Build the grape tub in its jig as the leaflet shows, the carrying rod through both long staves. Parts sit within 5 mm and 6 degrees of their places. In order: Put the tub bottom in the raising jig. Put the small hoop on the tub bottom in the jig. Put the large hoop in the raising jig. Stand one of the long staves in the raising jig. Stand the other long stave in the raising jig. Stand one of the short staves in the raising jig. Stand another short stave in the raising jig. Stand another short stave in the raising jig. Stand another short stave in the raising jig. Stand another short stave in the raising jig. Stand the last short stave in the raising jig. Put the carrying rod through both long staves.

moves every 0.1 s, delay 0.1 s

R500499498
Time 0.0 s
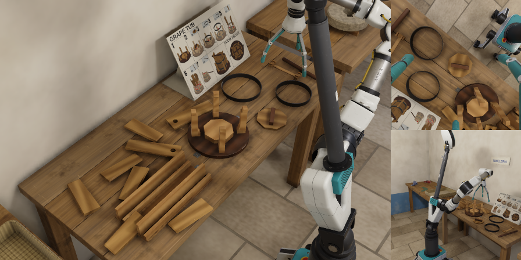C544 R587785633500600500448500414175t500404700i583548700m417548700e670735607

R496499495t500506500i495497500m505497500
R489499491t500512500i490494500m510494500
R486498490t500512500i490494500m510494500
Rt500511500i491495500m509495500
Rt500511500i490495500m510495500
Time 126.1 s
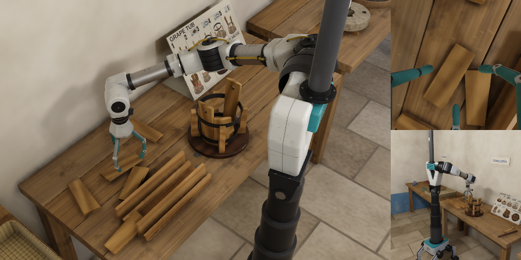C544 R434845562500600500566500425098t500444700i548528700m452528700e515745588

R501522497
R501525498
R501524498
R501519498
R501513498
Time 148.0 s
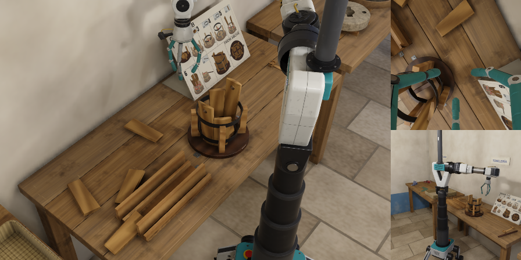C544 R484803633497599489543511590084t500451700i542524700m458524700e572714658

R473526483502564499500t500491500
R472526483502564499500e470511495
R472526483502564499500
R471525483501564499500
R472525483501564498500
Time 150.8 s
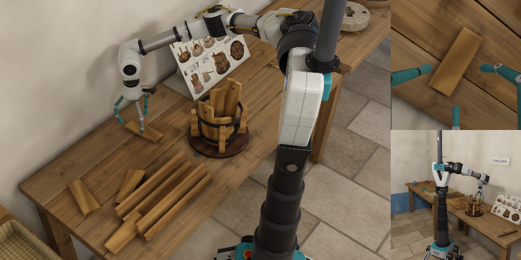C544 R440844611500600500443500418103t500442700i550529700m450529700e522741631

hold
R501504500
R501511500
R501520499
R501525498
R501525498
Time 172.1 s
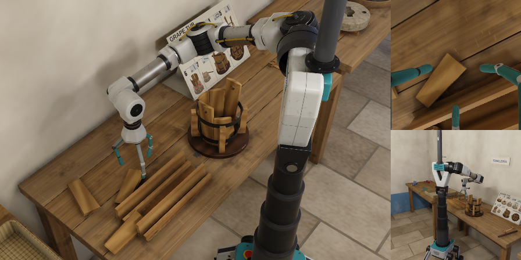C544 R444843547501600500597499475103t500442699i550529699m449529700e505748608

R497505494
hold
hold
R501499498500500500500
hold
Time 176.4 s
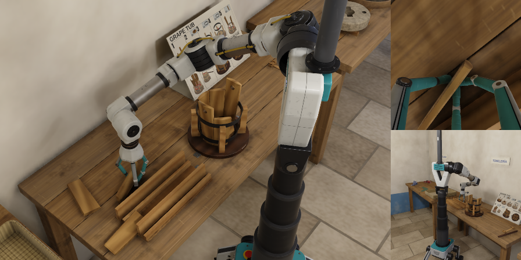C544 R443856545500600500595500468010t500484698i507506697m492505697e506755602

R500501499t500500501i502500501m498500501
Rt500499501i501499501
Ri501499501m499500501
Ri502499501
hold
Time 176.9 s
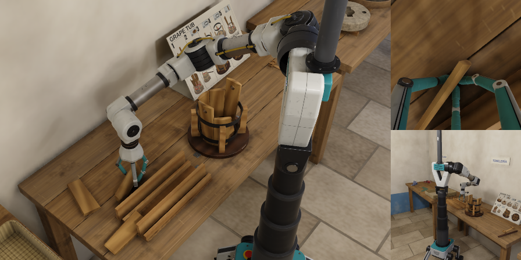C544 R443856545500600500595500468012t500484699i509506699m490506699e505755602

hold
R501498499t500498500i502500500m498501500
R501494500t500496501i506502501m495503501
R501488501t500493501i511505501m491505501
R502483502t500492500i512506500m489506500
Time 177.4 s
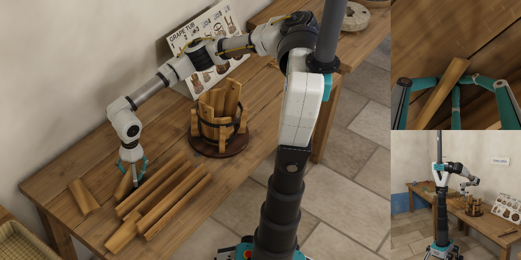C544 R443855545500600500595500468024t500480700i515509699m485509699e506754602

R502482501
R502485501i504502500m496502500
R502490505
R504495509
R505497512
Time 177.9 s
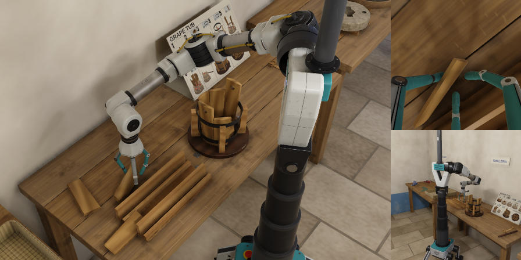C544 R444850546500600500595500468040t500474699i523513699m477513699e506752606

R505498512
R504499509
hold
hold
hold
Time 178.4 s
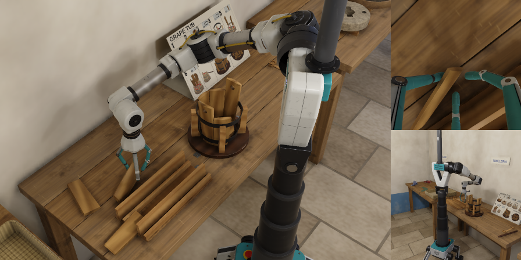C544 R445850550500600500595500468040t500474699i523513699m477513699e508751609

hold
R503501499500502500500t500501500i498499500m502499500
R506503498500503500500t500505499i493496498m507496498
R508504498501504500500t500502500i498499500m502499500
R508504498501504500500t500503499i497498499m503498499
R506503498t500500501i502501501m498501501
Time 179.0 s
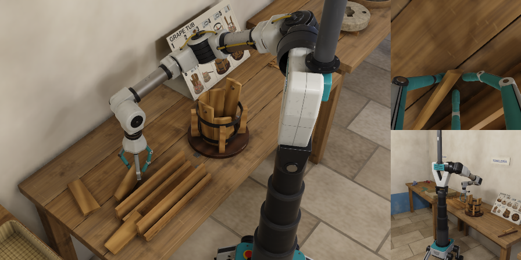C544 R447852550500600500593500464031t500477699i519510698m482510699e508752609

hold
hold
Rt500503500i498499500m502499500
Rt500508500i493496500m507496500
Rt500513500i490494500m510494500
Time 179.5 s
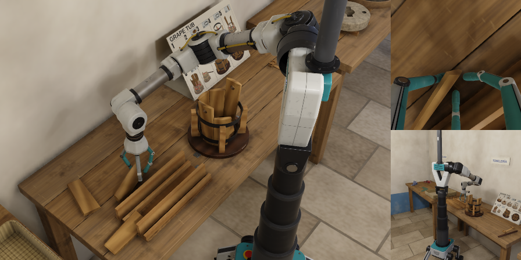C544 R447852550500600500593500463023t500482700i516510699m485509699e509753609

Rt500503500i499499500m501499500
Rt500503498i496497498m503498498
Rt500508495i490493495m509494495
Rt500512495i486491494m514492494
Ri490492496m510493496
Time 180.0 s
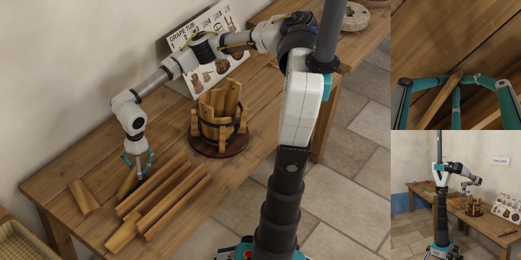C544 R447852550500600500593500463011t500485698i507507697m493507696e509753609

Rt500514496i494492497m507492497
Ri496491498m505491498
Ri497491498
Rt500513496i497490498m504490497
hold
R501497499t500510497i501492499m500491499
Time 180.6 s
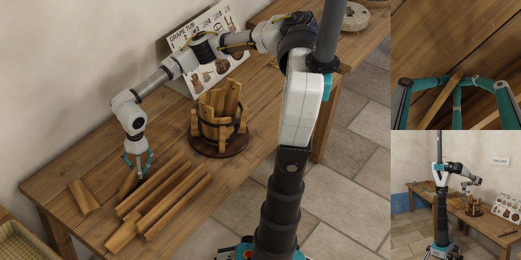C544 R447852550500600500593500463009t500485699i506507697m494506697e509753609

R501494498t500508498i504494501m497493500
R500488496t500507498i506496501m495495500
R499481494t500506498i506497501m495496501
R497474491m495497501
R496467487t500505499i504498501m497498501
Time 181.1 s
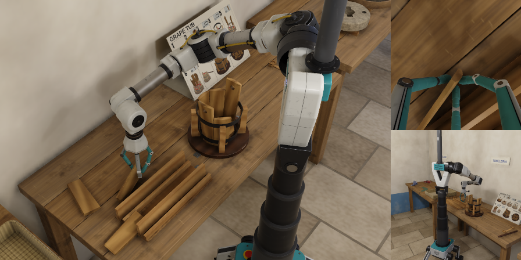C544 R447847549500600500593500463014t500484699i510507698m490506698e508751609

R494462481m498498500
R491458475i503498500
R488458468t500504499i502499500m500498499
R486461462
R485465458
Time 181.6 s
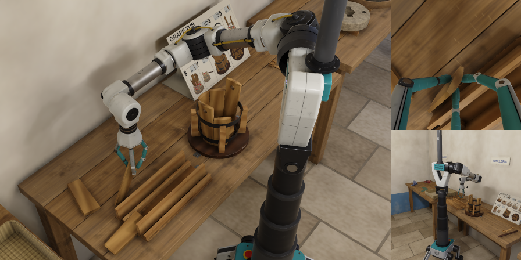C544 R443832539500600500593500463017t500484699i513508699m487507699e501745604

R484469457
R486472461
R488474469i500499500
R493477479
R497481489
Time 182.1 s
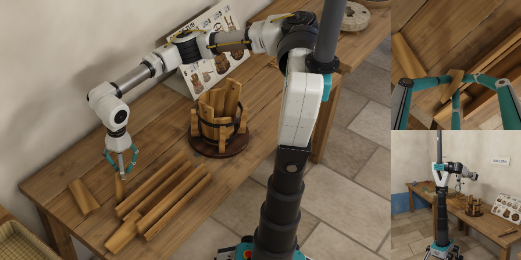C544 R437821525500600501593500463017t500484699i513508699m487507699e494740593

R500486494
R501492498
hold
hold
hold
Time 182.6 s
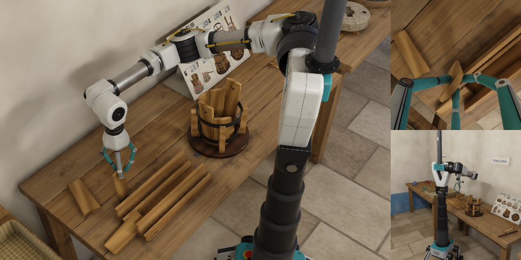C544 R437818524500600500593500463017t500484699i513508699m487507698e493739592

R501498499t500505499i496498499m503496499
R501497499t500510496i488494496m510492496
R501491499t500517494i481489492m519487492
R501482499500499500500t500519493i483488492m520486490
R504469503500494501500t500521492i488488494m518485491
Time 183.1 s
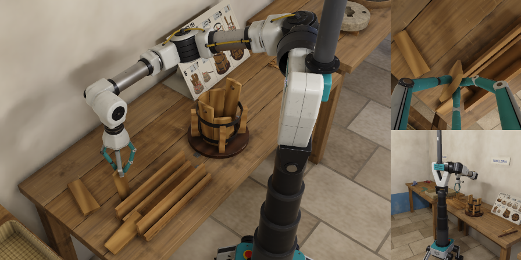C544 R437816524500600500593500463008t500486699i503507696m493506697e493738593

R508460508500487501500i492488496m514484492
R516459518500473501500t500519493i493487496
R522464528500461501500m513483492
R528471537500449501500
R532477542500442501500t500520493i493486495m512482492
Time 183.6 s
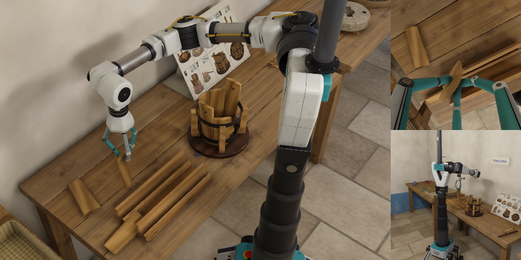C544 R444801534498600500599502510007t500485699i504506696m494506697e496730605

R535480544500438501500
R536482544500436500500i495486496m512482492
R535482544500436500500
R535482544499436500500
R535482544499436500500i496486496m511481492
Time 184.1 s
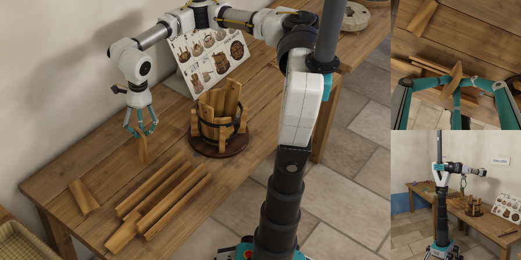C544 R458794552498600497555504584007t500485699i504506697m494506697e508724625

R535482545498436500500
R534482545498436500500i497486497m510481493
R534482545498436499500
R533482544499435499500t499522492i498486497
R533482544499435499500
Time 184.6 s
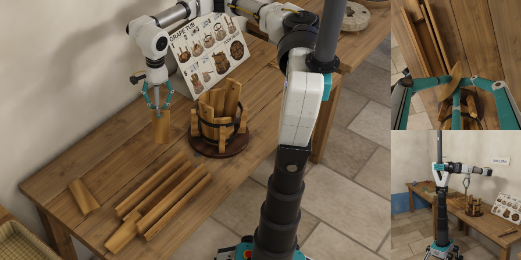C544 R470787569501600494477506597007t500484699i504505697m494505697e526719641

R534482543499435499500
R534482543499436498500t499522492i499486497m509481493
R534482543499436498500e543485522
R534482543500436498500
R532482541500439498500t499522492i500485497m509482493
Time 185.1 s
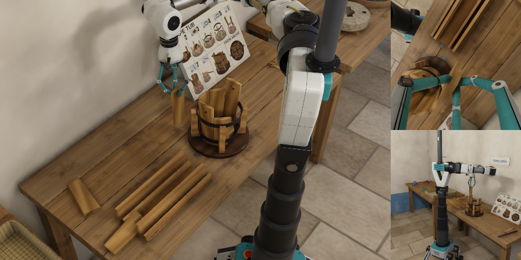C544 R484781588507600497410508542007t500484699i505505697m494505697e543714651

R530484537500444498500
R524487529500455498500
R517490520500467498500
R510494511500481498500
hold
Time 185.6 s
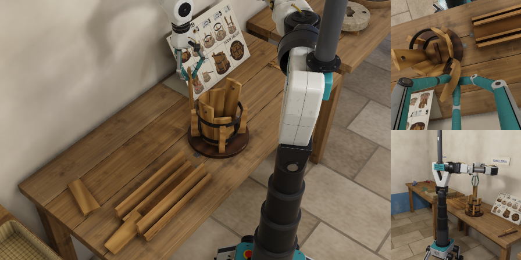C544 R493776600510600501402510484007t500484699i506504697m495505697e554711655

hold
Rt499523491i498487497m507482493
hold
hold
R503502499501503499500
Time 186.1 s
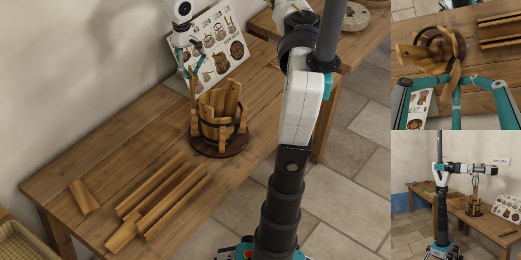C544 R494776600510599501402510481007t500484699i506504697m495504697e554711655

R506507500501505497500
R510513501501508496500
R513519502500508496500
R513525502500506497500
R512530501
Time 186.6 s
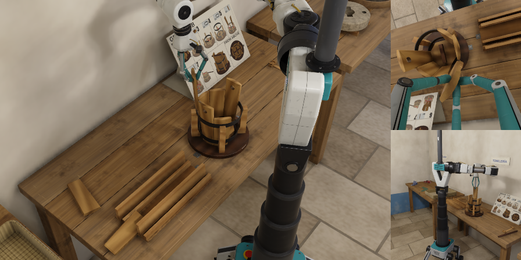C544 R498783601515599501402515490007t500484699i506504697m495505697e556713655

R508535500
R506540499
R505544499
R504544499500500500500
R503537499
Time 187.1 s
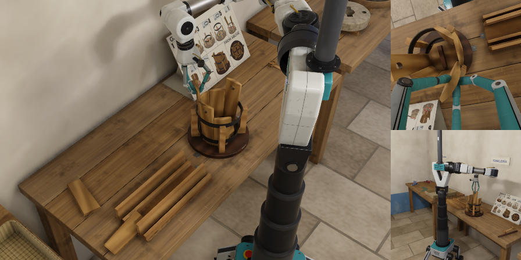C544 R500799602516599501402516491007t500484699i506504697m495505697e557717655

R503528499e501505499
R502516499500500500500
Rt499524491m506483494
hold
hold
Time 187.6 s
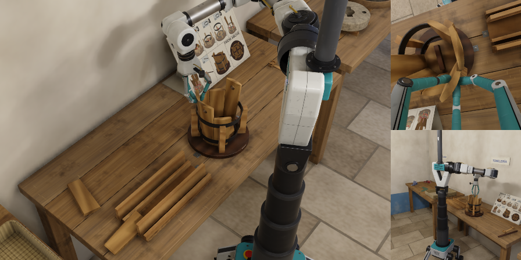C544 R500806602516599501402516491007t500484699i506504697m495505697e557719655

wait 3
R501498498
hold
hold
R501499498
R502501498
R502503498
R502504498
R502504498
R502504499
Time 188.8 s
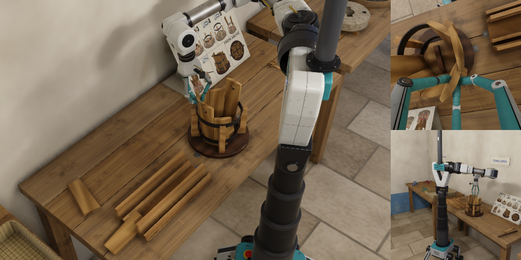C544 R500808601516599501402516491007t500484699i506504697m495505697e557719655

R502504499
R501504499
R501503499500500501500
R502501498500500502500
R503499498500500504500
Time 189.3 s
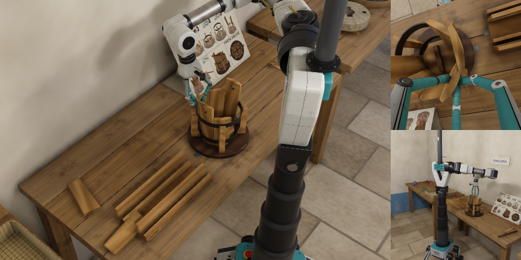C544 R501810601516599500402516491007t500484699i506504697m495505697e557720655

R504498499500500504500
R504499499500500504500
R502501499500500502500
R501503498500500500500
R500504498500500498500
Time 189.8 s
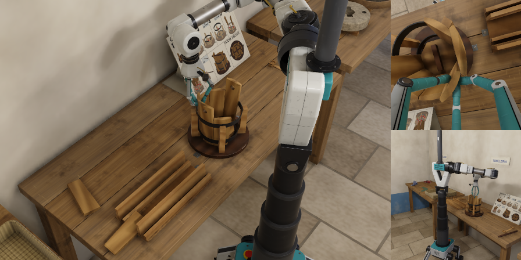C544 R501810601511599500401511491007t500484699i506504697m495505697e560719655

R499505498500500497500
R499505499501500497500
R499505499501500497500
R500505499
R500505498
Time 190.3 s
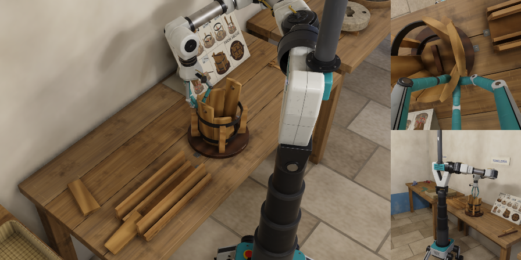C544 R501813601515599501402515491007t500484699i506504697m495505697e557721654

R501506498
R501506498
R501506499
R501505499
R501505499
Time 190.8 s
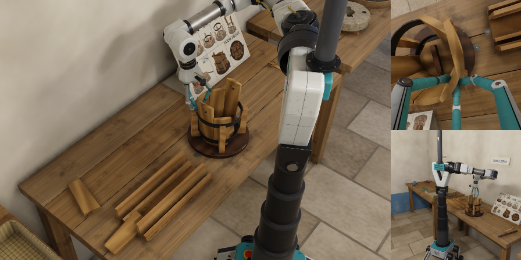C544 R501816601516599501402516491007t500484699i506504697m495505697e557722654

R502505499
R502505499
R501503498
R501501498
hold
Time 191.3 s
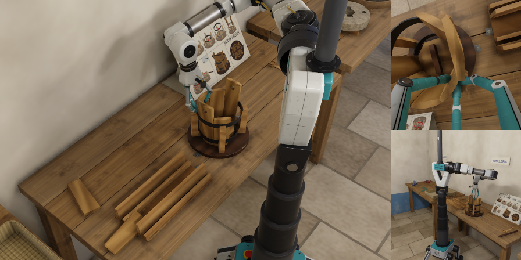C544 R501818601516599501402516491007t500484699i506504697m495505697e556723654

R501499499
R501499499
hold
Rt500519493i497492498m504487496
Rt500506498i500497499m501496499
Rt500499500i501500500m499500500
Rt500499500i502500500m499500500
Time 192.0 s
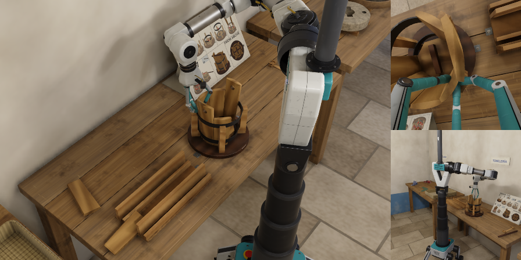C544 R501818601516599501402516491009t500482699i506505697m494505697e556723654

Rt500499500i502501500m498501500
Rt500499500i503501500m498501500
Rt500495500i507503501m493504501
Rt500493500i510505501m490505501
Rt500496500i509505502m490504502
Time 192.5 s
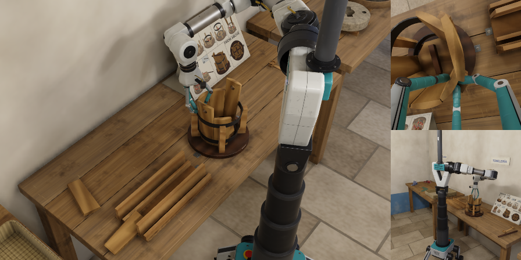C544 R501818601516599501402516491021t500477699i512507698m489509698e556723654

Rt500501500
Rt500502500i503501501m497501501
R500494499
R500486499m499500500
R499472498
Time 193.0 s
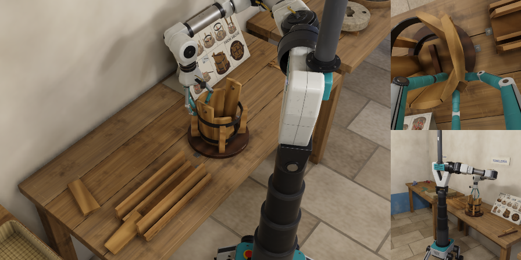C544 R501817601516599501402516491033t500476699i520511699m481512699e556722654

R499459498
R499449498
R499446498
R500453499
R500464499
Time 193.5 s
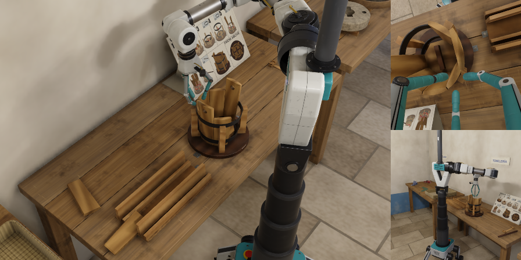C544 R500800601515599501402515491033t500476699i520511699m480511699e558717655

R501478499
hold
hold
hold
hold
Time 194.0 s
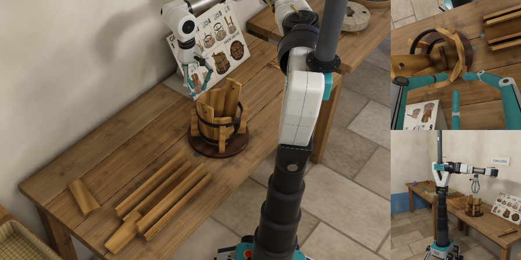C544 R500793601516599501402516491033t500476699i520511699m480511699e558716655

hold
B500504498
B501511494
B502520489
R500497494 B503528485
B504535481
